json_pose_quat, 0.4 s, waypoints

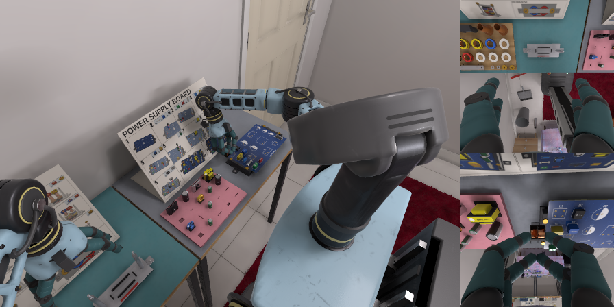R 484 -297 98, -43 -2 -90, 1 -100 1, 19, tips 19 -16 131, 19 19 131, -19 5 127, -19 -9 128. L 383 282 319, 0 0 -100, 0 -100 0, 112, tips 19 66 131, 19 -66 131, -19 -66 131, -19 66 131. Base. Camera 70 247 814, 41 -55 -73, -79 -61 2
{"right": {"position": [0.484, -0.297, 0.098], "rotation": [0.007, 0.976, 0.005, -0.218], "gripper": 0.019, "thumb": [0.019, -0.016, 0.131], "index": [0.019, 0.019, 0.131], "middle": [-0.019, 0.005, 0.127], "ring": [-0.019, -0.009, 0.128]}, "left": {"position": [0.383, 0.282, 0.319], "rotation": [0.001, 1.000, 0.000, -0.001], "gripper": 0.112, "thumb": [0.019, 0.066, 0.131], "index": [0.019, -0.066, 0.131], "middle": [-0.019, -0.066, 0.131], "ring": [-0.019, 0.066, 0.131]}, "base": [0.000, 0.000, 0.000]}

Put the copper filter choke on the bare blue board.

{"right": {"position": [0.490, -0.343, 0.071], "rotation": [0.010, 0.976, 0.006, -0.218], "gripper": 0.004, "thumb": [0.019, -0.007, 0.128], "index": [0.019, 0.003, 0.125], "middle": [-0.019, 0.002, 0.126], "ring": [-0.019, -0.005, 0.127]}, "left": {"position": [0.383, 0.281, 0.319]}}
